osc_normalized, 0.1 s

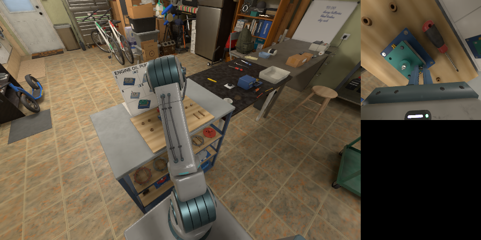R 567 -288 78, 0 -1 -100, 81 -58 1, 10. Base. Camera -12 100 643, 56 -43 -70, -61 -79 0

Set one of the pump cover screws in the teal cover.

[-0.001, 0.000, -0.007, 0.006, -0.011, -0.288, 1.00, 0.000, 0.000, 0.000]
